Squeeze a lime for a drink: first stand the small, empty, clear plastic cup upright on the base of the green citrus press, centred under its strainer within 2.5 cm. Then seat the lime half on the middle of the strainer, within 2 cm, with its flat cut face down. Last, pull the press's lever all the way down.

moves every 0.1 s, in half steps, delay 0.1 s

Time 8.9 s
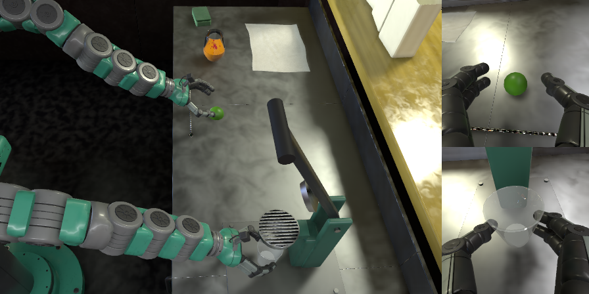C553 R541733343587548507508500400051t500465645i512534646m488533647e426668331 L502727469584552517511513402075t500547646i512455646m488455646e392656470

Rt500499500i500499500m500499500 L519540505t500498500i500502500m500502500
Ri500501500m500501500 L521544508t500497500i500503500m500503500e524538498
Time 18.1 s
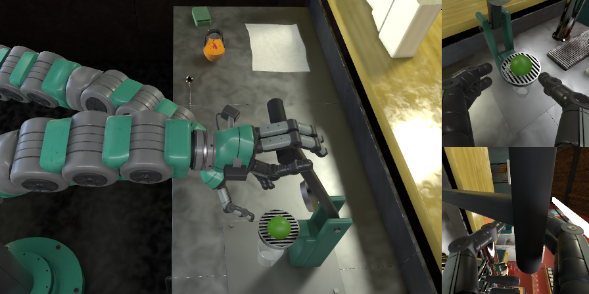C553 R539614335599511507511401501028t500478646i512523647m488523647e411629331 L528682356578551464452511413068t500543646i512459647m488457647e415644400

Rt500504499i500496499m500496499 L435482568496490511500
R498498499501500498500t500503500i500498500m500497500 L435482568497490509500
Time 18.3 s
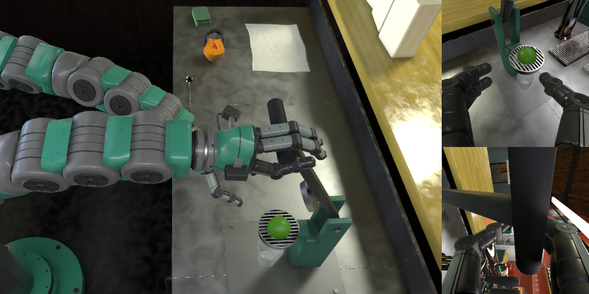C553 R539614335599511507511401501017t500483646i512517647m488517647e411630331 L521679363578552465455508411070t500544646i512458647m488457647e408636402

Rt500503499m500498499 L437482566497492509500
Rt500506498i500496499m500495499 L444486560497492509500
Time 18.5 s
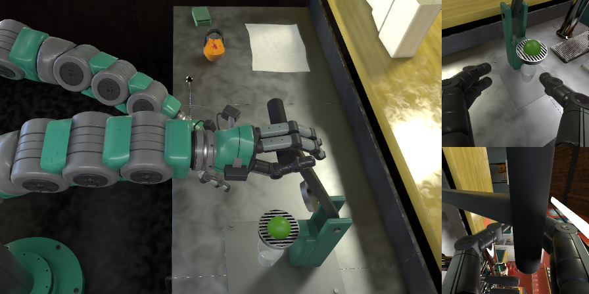C553 R539613335599510507510401501015t500484645i512516646m488516647e411629331 L514678371578553467458505409070t500544646i512458647m488457647e400629405

Rt500501500i500499500m500499500 L451484552498492510500
Rt500503499i500497499m500498499 L461490543499494508500
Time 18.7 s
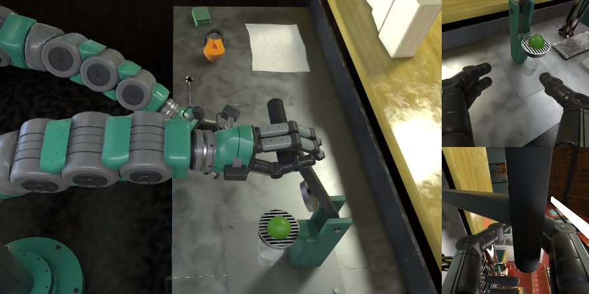C553 R539613335599510507510401501010t500487644i512515646m488514646e411629331 L508676378577555468461502408070t500544646i512458647m488457647e394624408

Rt500498501i500499500m500499500 L469490531500496506500
Rt500502500i500498500 L480496518
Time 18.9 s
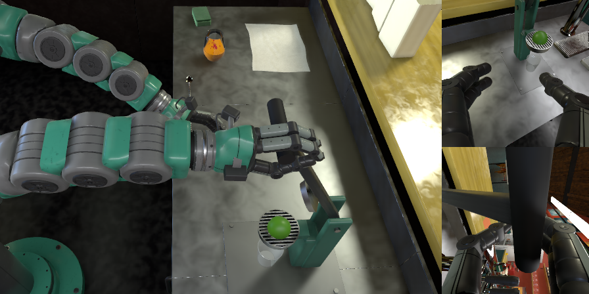C553 R539613334599510507510401501009t500488645i512514646m488514646e411629331 L504674382577556469463501407070t500544646i512458647m488457647e390621411

Rt500505498i500496499m500496499
Rt500499501i500500501m500500501 L500500500499500502500
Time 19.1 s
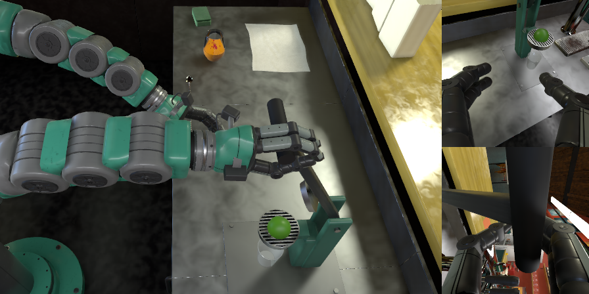C553 R539613334599510507510401501008t500488645i512513646m488513646e411629331 L502674384576557470463500407070t500544646i512458647m488457647e388619412

hold
hold
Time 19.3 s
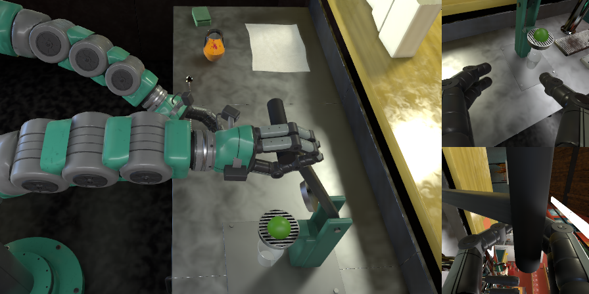C553 R539613335599510507510401501006t500489644i512512646m488512646e411629331 L502674384576557470463500407070t500544646i512458647m488457647e388619412

R492508499
R480522497499500502500t500499500
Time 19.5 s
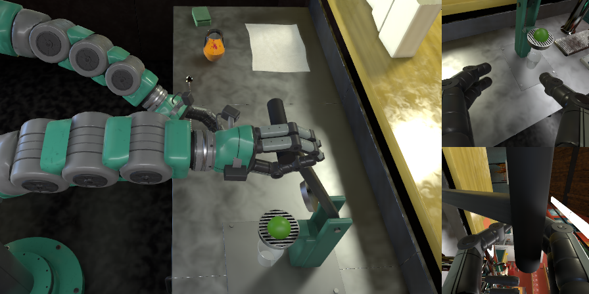C553 R539614334599510507510401501009t500487646i512513647m488513647e411629331 L502674384576557470463500407070t500544646i512458647m488457647e388619412

R465534498500500506500
R450538497499500508500
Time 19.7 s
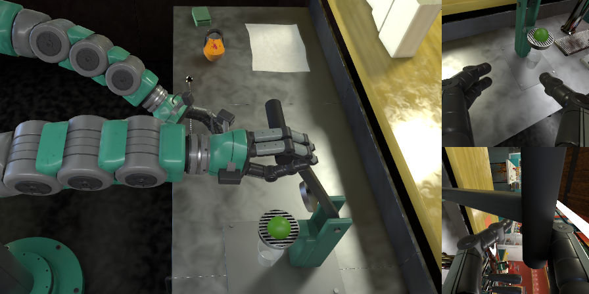C553 R537616334599511507510401501010t500486646i512514647m488513647e407627329 L502674384576557470463500407070t500544646i512458647m488457647e388619412

R442548496500500511500
R434556495500498513500i500498499
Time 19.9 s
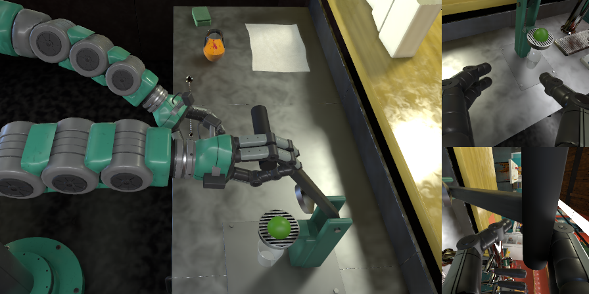C553 R530621334599513507513401501011t500486646i512514647m488514647e401622326 L502674384576557470463500407070t500544646i512458647m488457647e388619412

R432564494500498513500m500498499
R432574494499498515500
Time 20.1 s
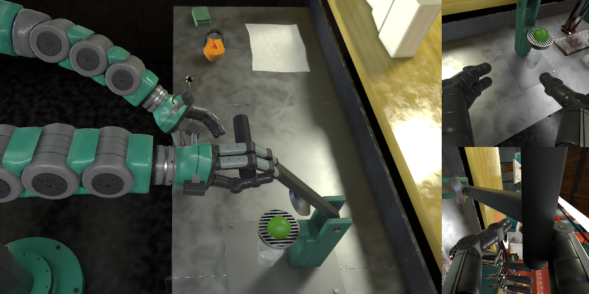C553 R523627334598517507517401501011t500486646i512514647m488514647e393617323 L502674384576557470463500407070t500544646i512458647m488457647e388619412

R434578495499498515500
R440584495499498515500i500498500m500498500
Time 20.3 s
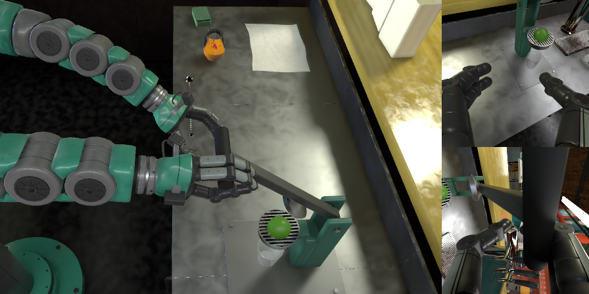C553 R515635333597521507521402502011t500486646i512514646m488513646e386614322 L502674384576557470463500407070t500544646i512458647m488457647e388619412

R446586497501498515500
R452592497501500515500
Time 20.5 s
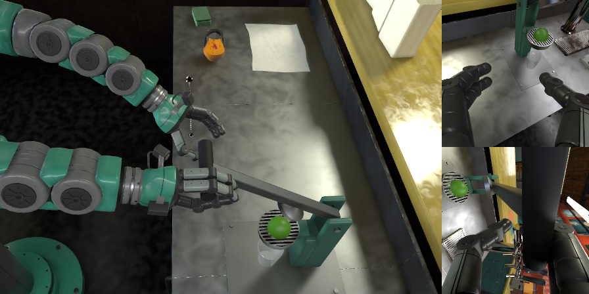C553 R508645332596525507525403502010t500486646i512513647m488513646e381613322 L502674384576557470463500407070t500544646i512458647m488457647e388619412

R456592497500500513500
R461594496499498515500
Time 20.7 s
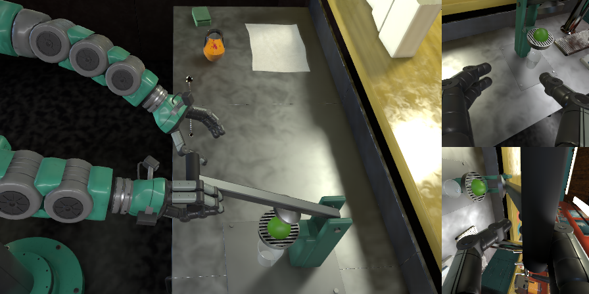C553 R503655332595530506530405502010t500486646i512513647m488513647e377614324 L502674384576557470463500407070t500544646i512458647m488457647e388619412

R469594497499498515500
R477592498500500513500
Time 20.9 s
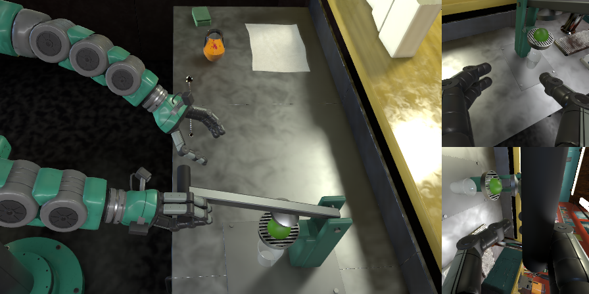C553 R498665332594534507534406503010t500486646i512513647m488513647e375615324 L502674384576557470463500407070t500544646i512458647m488457647e388619412

R482588498500500513500
R485580499500500511500
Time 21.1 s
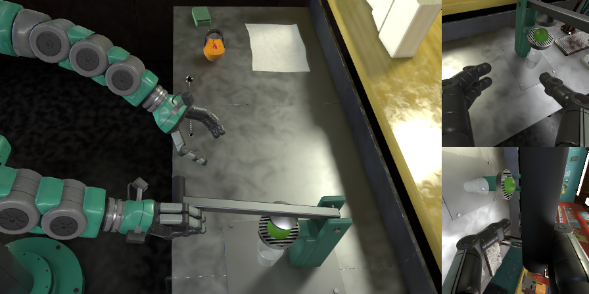C553 R496675331592538506538408503010t500486646i512513647m488513647e376618326 L502674384576557470463500407070t500544646i512458647m488457647e388619412

R492564499501500509500
R496552499500500506500
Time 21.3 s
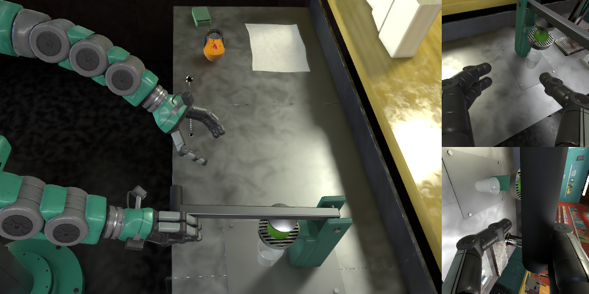C553 R494683331591541506541409503010t500486646i512513647m488513647e377620326 L502674384576557470463500407070t500544646i512458647m488457647e388619412

R498542499500500506500
R499534497
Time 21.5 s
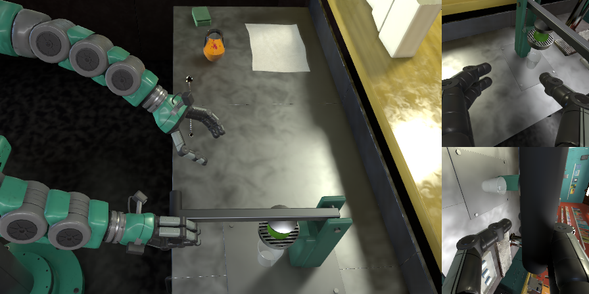C553 R494688331590543506543410503010t500486646i512513647m488513647e379622327 L502674384576557470463500407070t500544646i512458647m488457647e388619412

R499528497m500499500
R501522498499500502500m500500499
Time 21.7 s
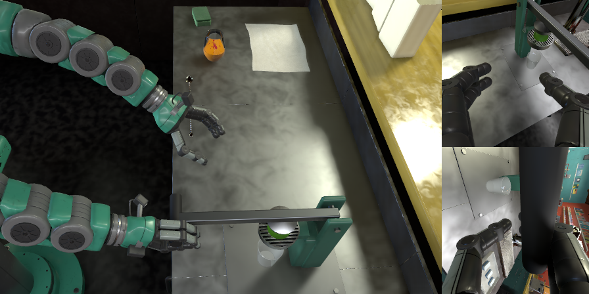C553 R494691331589544507544410503010t500486646i512513647m488513647e380623327 L502674384576557470463500407070t500544646i512458647m488457647e388619412

R500516500i500500499m500501500
R500514500m500499500
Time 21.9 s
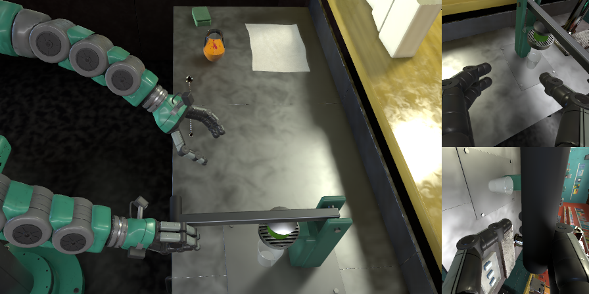C553 R494693331589545506545411503010t500486646i512513647m488513647e381624327 L502674384576557470463500407070t500544646i512458647m488457647e388619412

R503514499m500499500
R503514499
